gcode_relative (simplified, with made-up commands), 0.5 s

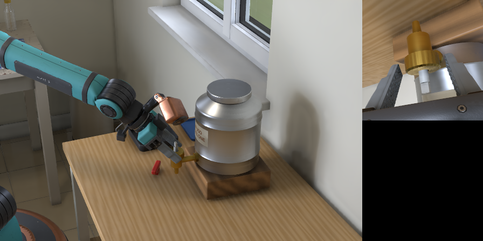R 678 -129 964, 70 2 -72, -3 100 0, 60. Camera 767 -1520 1843, -5 87 -49, 100 5 -1

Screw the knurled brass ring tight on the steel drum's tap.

G91 G1 X2.0 Y-0.4 Z0.5 A0.1 B-0.3 C41.2 S60.4
